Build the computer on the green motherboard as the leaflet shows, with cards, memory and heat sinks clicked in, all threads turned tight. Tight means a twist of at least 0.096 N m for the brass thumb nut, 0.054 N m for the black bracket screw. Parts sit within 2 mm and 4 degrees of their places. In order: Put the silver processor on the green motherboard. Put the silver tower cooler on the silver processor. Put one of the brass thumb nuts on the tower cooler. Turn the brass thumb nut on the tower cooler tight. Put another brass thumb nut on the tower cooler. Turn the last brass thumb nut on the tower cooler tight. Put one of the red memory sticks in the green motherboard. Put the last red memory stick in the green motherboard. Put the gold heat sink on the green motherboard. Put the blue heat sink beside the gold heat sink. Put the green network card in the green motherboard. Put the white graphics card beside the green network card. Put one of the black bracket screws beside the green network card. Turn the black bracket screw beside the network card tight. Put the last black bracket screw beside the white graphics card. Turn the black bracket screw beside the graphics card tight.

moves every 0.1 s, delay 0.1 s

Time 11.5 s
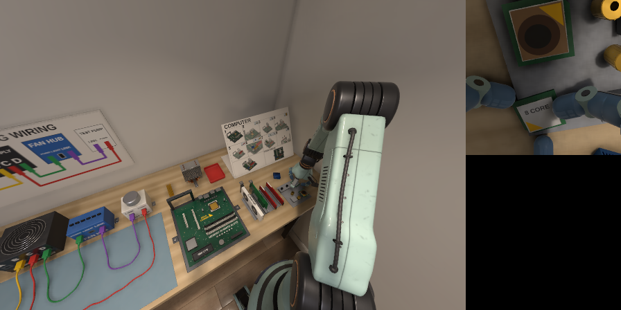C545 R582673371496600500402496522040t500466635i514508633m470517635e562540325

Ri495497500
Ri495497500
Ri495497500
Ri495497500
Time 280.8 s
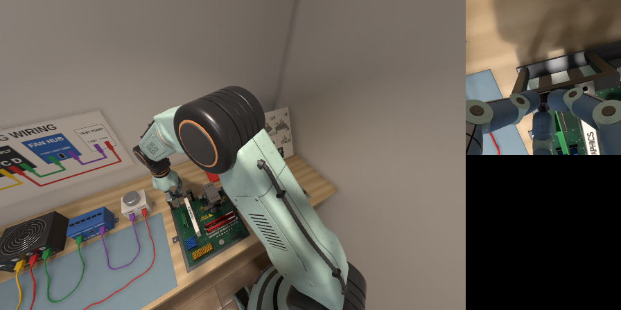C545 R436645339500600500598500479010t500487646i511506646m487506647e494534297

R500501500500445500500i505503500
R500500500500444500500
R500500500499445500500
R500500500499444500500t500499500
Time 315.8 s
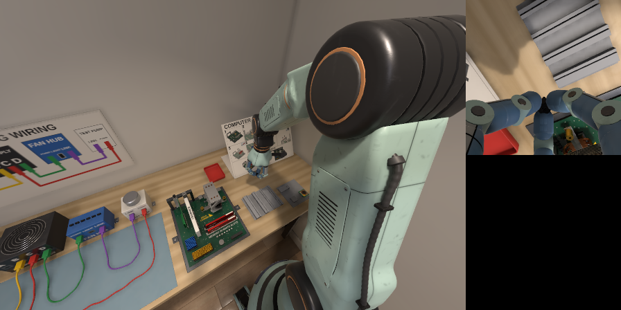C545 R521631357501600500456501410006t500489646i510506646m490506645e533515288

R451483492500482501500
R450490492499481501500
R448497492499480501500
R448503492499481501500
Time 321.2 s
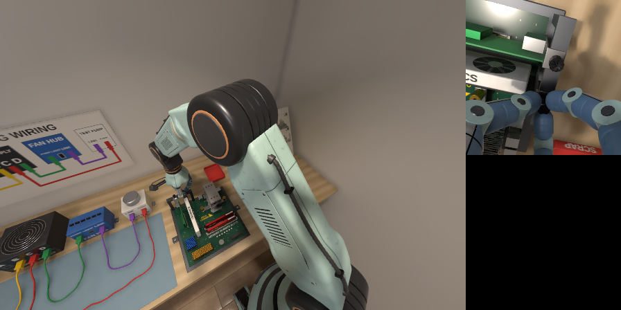C545 R445647343500600500500500600007t500489646i510505646m490506645e498532299

R499501500500554500500
R499501500500555500500
R500501500500554500500
R500500500500555500500
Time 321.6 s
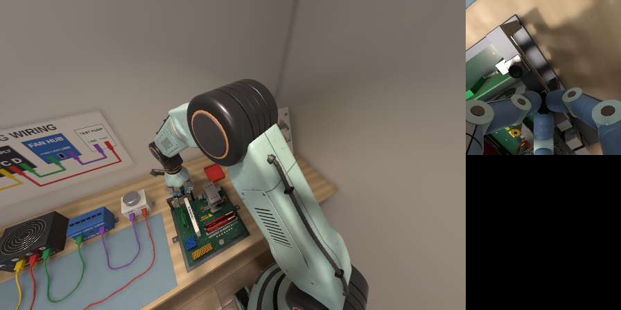C545 R445647343500600499565500576007t500489646i510505646m490506645e498532299

R500500500500555499500
R500501500500554499500i488492493m510494494
R500501500500555500500
R500500500500551500500
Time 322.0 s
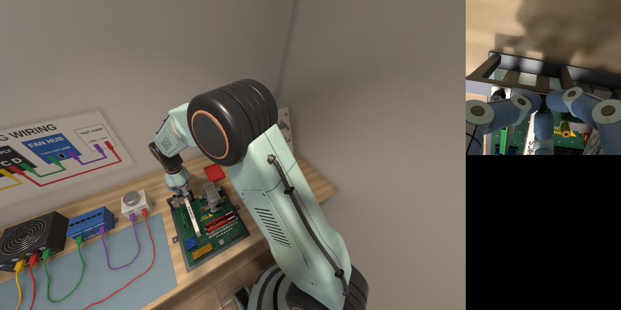C545 R445647343500600499600500505007t500489646i511505646m490506645e499532299

R500500500500532500500
hold
R500501500500502500500t500508496i489494494m508495496
Rt500507497i491495495m506497497
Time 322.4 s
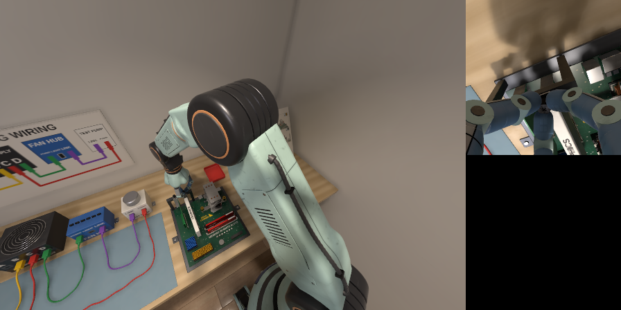C545 R445647343500600500590500457007t500489646i511505646m490506645e499532299

R500500500t500505498i493496497m505497498
Rt500502499i498498499m502499499
R500499500500496500500t500499500i501500500m499500500
R500499500500477500500t500497500i503501500m498501500
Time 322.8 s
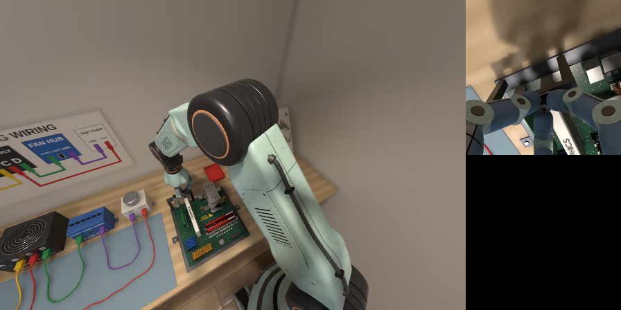C545 R445647343500600500590500457008t500489646i511506646m490506646e499532299

R500500500500456500500t500495500i504502500m496503500
R500500500500446500500t500493500i505503500m494504500
R500500500500444500500m496503500
R500500500500445500500m497501501
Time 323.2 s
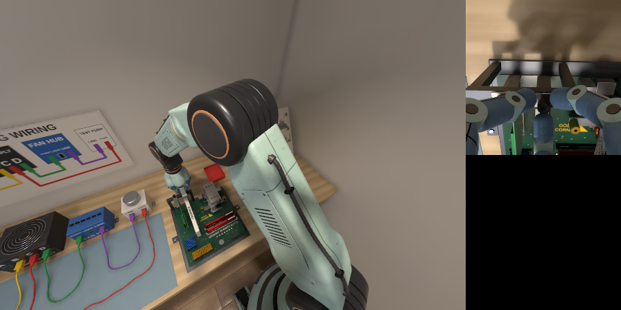C545 R445646343500600499600500509017t500483646i515508646m486508646e499532299

R500500500500445500500
R500500500500444501500
R500500500500444501500
R500500500500445500500
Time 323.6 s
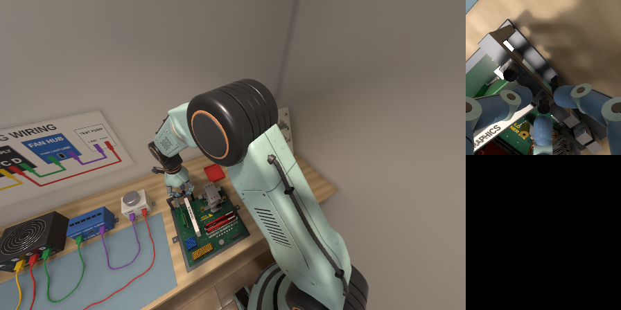C545 R445646343500600500560500580023t500480647i517509646m483510647e499532299

R500500500500444500500
R500500500500444500500
R500500500500444500500
R500499500500445500500
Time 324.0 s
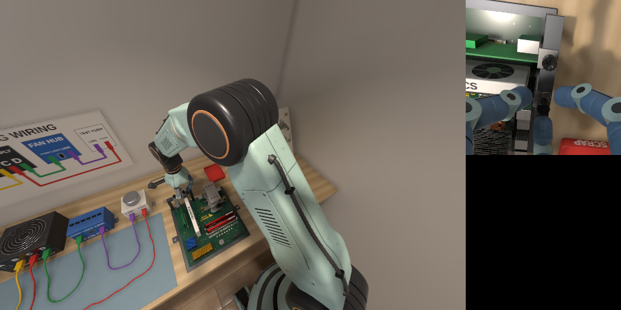C545 R445646343500600500472500596023t500480647i517509646m483510647e499532299

R500500500500444500500
R500500500500444500500
R500500500500444500500
R500500500500445500500
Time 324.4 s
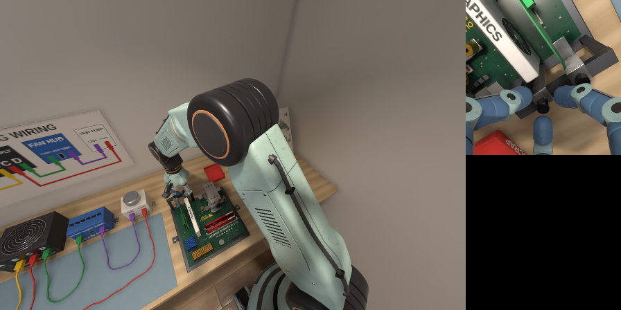C545 R445646343500600500410500544023t500480647i517509646m483510647e499532299

R500500500500444500500
R500500500500445500500
R500500500500445500500
R500500500500445500500
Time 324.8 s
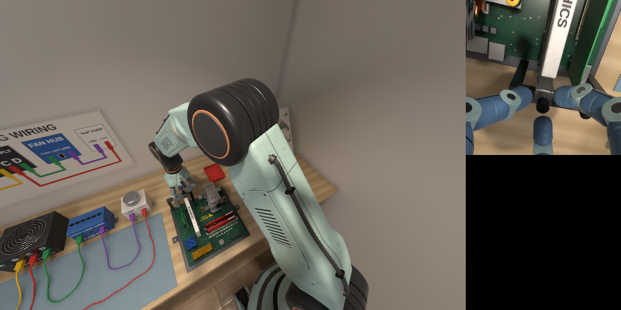C545 R445646343500600500404500472023t500480647i517509646m483510647e499532299

R500500500500444500500
R500500500500444500500
R500500500500444500500
R500500500500444500500
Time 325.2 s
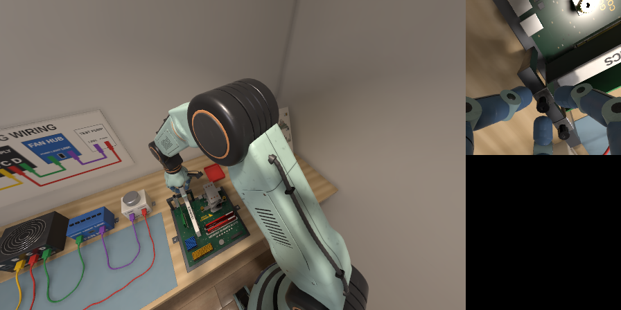C545 R445646343500600500455500411023t500480647i517509646m483510647e499532299

R500500500500444500500
R500499500500444500500
R500499500500449500500
R500500500500468500500
